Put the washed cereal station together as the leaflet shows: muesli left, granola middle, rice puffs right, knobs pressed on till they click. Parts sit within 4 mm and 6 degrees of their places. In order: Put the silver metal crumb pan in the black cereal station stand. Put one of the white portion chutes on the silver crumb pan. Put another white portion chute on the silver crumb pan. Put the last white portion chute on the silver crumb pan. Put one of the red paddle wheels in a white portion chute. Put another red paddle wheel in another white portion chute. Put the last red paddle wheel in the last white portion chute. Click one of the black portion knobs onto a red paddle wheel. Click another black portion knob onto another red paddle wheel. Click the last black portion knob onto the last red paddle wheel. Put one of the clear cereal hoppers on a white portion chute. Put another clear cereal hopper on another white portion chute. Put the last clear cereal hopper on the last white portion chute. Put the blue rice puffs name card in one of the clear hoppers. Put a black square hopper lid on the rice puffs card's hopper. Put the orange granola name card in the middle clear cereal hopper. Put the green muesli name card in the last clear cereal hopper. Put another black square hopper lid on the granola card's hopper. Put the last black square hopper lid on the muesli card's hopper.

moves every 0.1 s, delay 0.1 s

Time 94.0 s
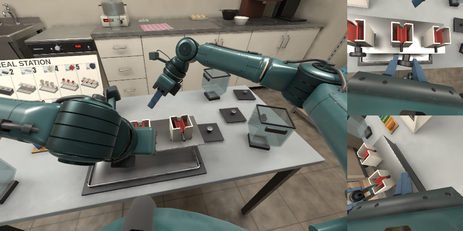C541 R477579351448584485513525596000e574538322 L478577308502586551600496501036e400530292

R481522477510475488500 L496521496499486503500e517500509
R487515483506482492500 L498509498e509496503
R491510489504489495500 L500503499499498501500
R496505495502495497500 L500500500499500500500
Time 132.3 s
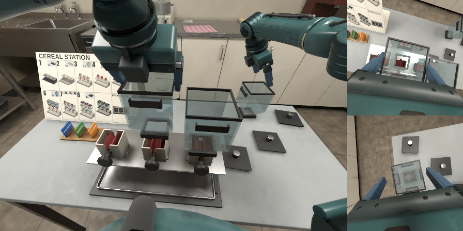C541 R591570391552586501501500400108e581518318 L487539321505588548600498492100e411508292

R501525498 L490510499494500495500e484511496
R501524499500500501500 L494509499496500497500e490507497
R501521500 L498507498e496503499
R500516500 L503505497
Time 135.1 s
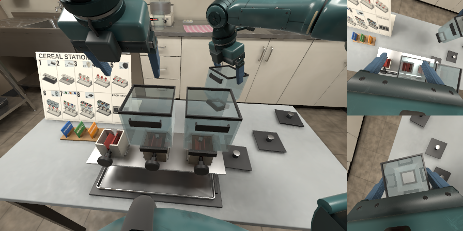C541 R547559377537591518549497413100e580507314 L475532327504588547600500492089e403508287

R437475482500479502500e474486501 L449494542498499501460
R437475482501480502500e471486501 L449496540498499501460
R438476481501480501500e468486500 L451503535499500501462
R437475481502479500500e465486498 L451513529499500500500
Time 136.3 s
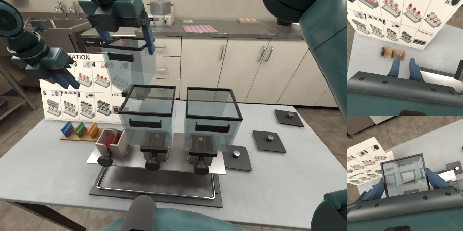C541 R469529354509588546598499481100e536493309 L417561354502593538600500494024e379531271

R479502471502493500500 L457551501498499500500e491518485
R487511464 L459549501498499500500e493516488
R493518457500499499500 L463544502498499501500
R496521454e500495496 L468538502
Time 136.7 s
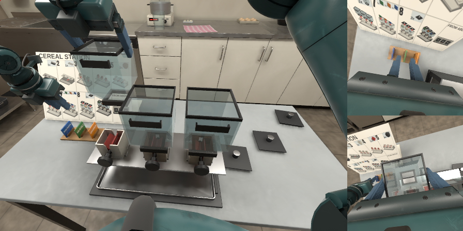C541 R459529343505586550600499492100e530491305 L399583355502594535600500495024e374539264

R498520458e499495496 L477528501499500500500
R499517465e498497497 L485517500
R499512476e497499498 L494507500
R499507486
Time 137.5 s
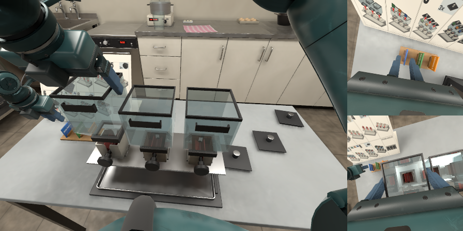C541 R457540322505586550600498492100e529489304 L388596356502594534600500495024e373543263

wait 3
R495500503497500498500 L501505502
R491501507494501496500 L503511504500500501500
R489505509493501495500 L503519505
R490506508494500495500 L503521505500501501500
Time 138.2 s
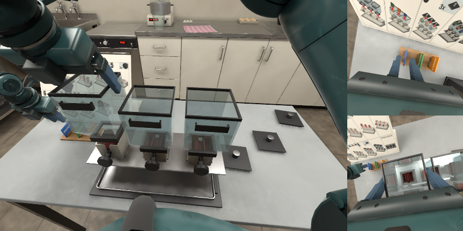C541 R455540323508588546600495492100e526491304 L388598356501594534600500495024e374544264

R494506504497500497500 L502520502
R499505501 L500517501
R502505498 L500512500
R504504496 L500508500500500500476
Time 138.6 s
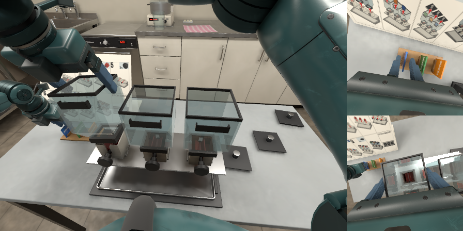C541 R452543325513590541599490492100e521494303 L389606358501594533600501495024e375547265

R504505495502500502500
R505505494505500504500
R507506493507500505500
R507505494506500505500
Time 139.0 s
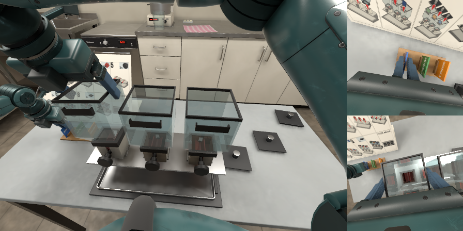C541 R454545323510589545599493492100e524494305 L389608358501594533600501495006e376548265

R504503497504500504500
hold
R500501500
R500501500
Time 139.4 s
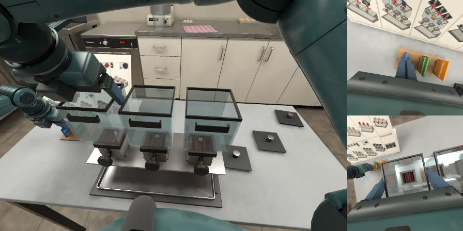C541 R456546322505586550600499492100e528492305 L389608358501594533600501495002e375548265

R500501500500500500510
R500501500500500500508 L500496500
R500500501 L501490500
R500498500 L504480499499501500500
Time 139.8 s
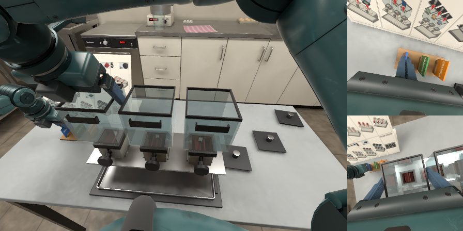C541 R456547322505586550600499492108e527492305 L389608358501594533600501495002e375548265

R500497500 L508472497499503500500
R500496500 L515462494499506501500
R500493500e501495496 L523454490498510501500
R501484500 L532449486497513501500e499477502
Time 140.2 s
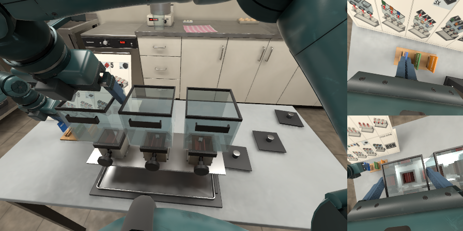C541 R456546322505586550600499492108e528492305 L392596356502595533600501490002e375544265

R503476500 L537447484496515501500
R509468503500501500500 L540446483496517501500
R518467506500502500460 L541446483497518501500
R532471511500504500460 L540447484497517501500
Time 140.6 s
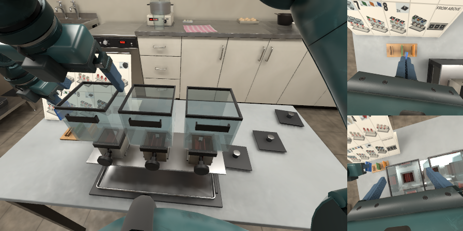C541 R458536322505586550600499491108e530488303 L407574350507596527595502469002e375535266

R545479515500505500460e540489504 L540447484497517501500
R555488519500506500460e549493506 L540447484497517500500
R561495520500506499460e554499506 L540447483498517500500
R564498522500507499463e556504505 L540447483498517500500
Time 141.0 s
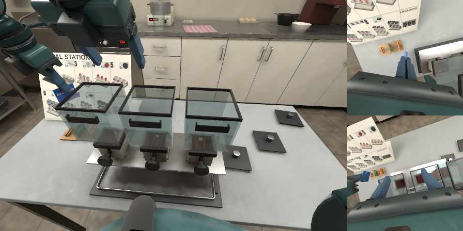C541 R475527328508586550599499484077e546484304 L424552343511597522584502446002e380526272

R565499522500507499500e557506501 L540446483498517499500e521467513
R565499522500506500500e556509498 L540446483498517499500e523459508
R564499521500506499500e553512495 L540448483499517499500e524456503
R565499522500507499500e551514492 L542454482500517499500e526458501
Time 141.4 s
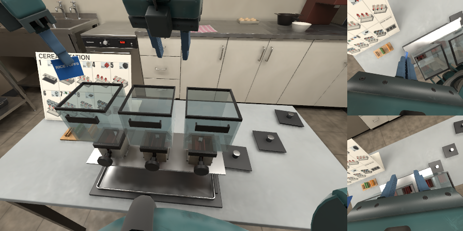C541 R502526337513587548597499475041e570487305 L440529336517597515569500427002e388512277

R565499522500507499500e548515489 L545463481500517498500e526469503
R564499522501507499500e546517487 L549479479499517498500e524482508
R564500521501507499500e542518485 L553493477499517498500
R562503521501506499500e538520485 L557507475500516498500
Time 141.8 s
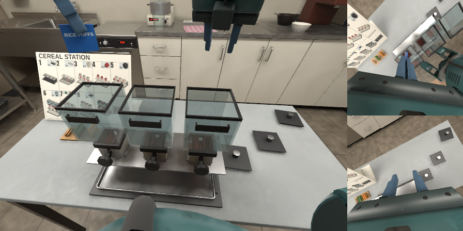C541 R530526346519586547594498466040e591494301 L459513328522597510548498412002e399498279

R561507521501506499500e535522485 L560515474500517497500
R559516520501507499500e532524485 L561519473500517497500
R555525519501507500500e529526486 L560519474500517497500
R552534518501506500500e527528486 L561519473501517496500
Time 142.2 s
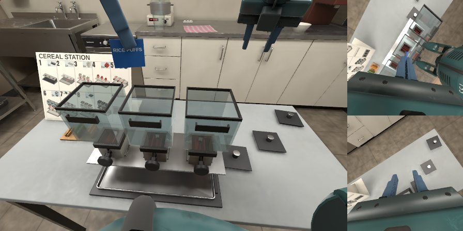C541 R556529355524586546591498458040e606503294 L484518317526596504525497403002e408498285

R551539517501506499500 L561518473501516496500
R550543516501507499500 L555517476501515496500
R549543516501507499500 L546514480501512497500e532509514
R549543517502507499500 L533510486501509497500
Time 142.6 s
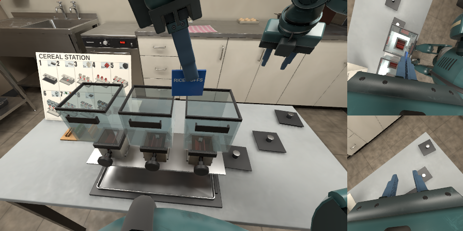C541 R577545362528585544586498449040e616515288 L509526305531595498502498400002e422499292

R550542517502506499500 L521507491501506498500
R550543516502506499500 L510503496
R549542516502506499500
R549543517502507499500e504511495
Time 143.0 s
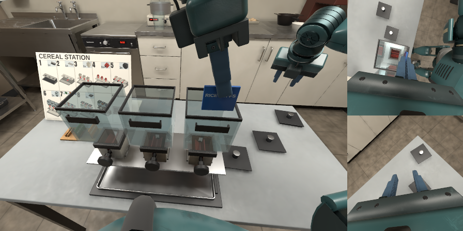C541 R598563369533584543581498442040e622525283 L519529301533594496492499400002e430502295

R549543517502507499500e502506497
R550543517502506500500
R549542516502506500500
R544538515502506499500
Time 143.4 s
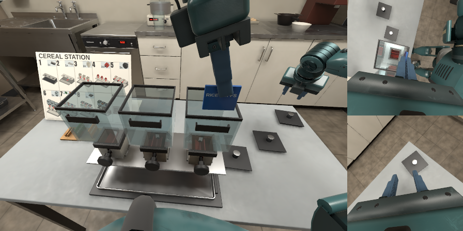C541 R619582376538583542576499435040e623529282 L519529301533594496492499400002e430501295

R536531513502504499500
R526522510502503499500
R516514507501502500500
R506506504
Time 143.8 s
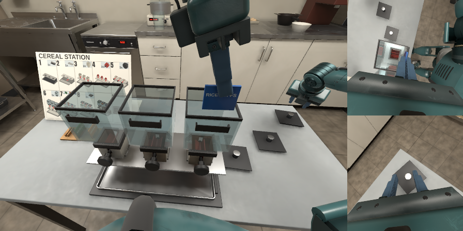C541 R636595381542581541571499430040e621532286 L519529301533594496493499400002e430501295

hold
hold
hold
hold
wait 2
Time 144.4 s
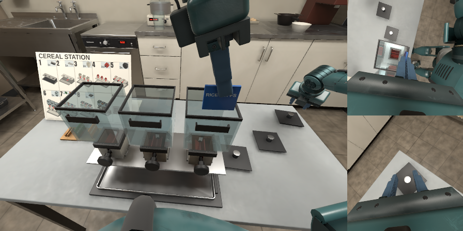C541 R637597382541581541571500429040e621532287 L519529301533594496493499400002e430501295

R500507500 L498501496500501504500
R499515500 L496502493501501507500
R499523500499499499500 L498504492501501510500
R499526499 L499507493501501512500
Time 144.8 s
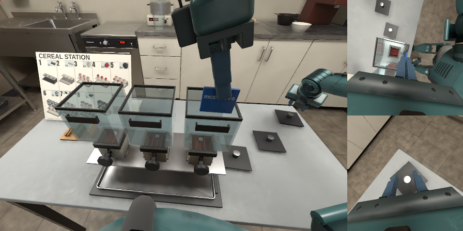C541 R637601382542581541571499429040e620533288 L518530299527596497492499400002e431500294

R499525499 L501509498501500511500
R500520500 L502510501501500507500
R500514500 L501509503500500503500
R500509500500500500477 L500509503
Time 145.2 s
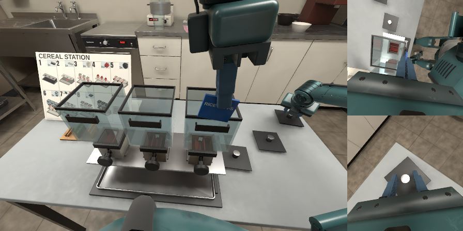C541 R637611382542581541571498430040e619536290 L519533298514599498491499400002e438498294

L501509502
R500501500 L502508500
L502505500500500497500
L501503500500500493500e487504501
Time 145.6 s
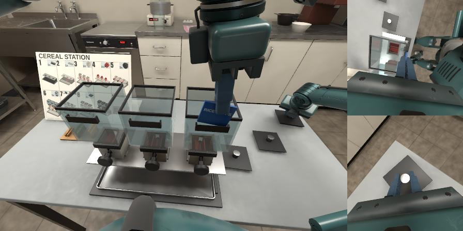C541 R637612382542581541571498430023e618536291 L519537299514599498491499400002e438499295

R500500500 L498503500499500490500
L497505500499500489500
L497505500499500491500
L498504500499500495500
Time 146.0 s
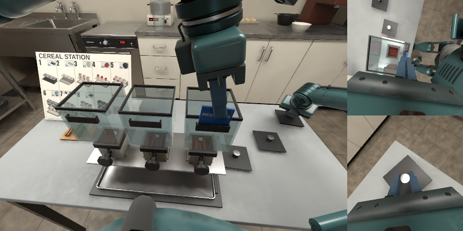C541 R637612382542581541571498430022e618536291 L518538299528596497491499400002e431503296

L499503500
hold
hold
R500496500 L500500500500500500515
R499490500499499500500
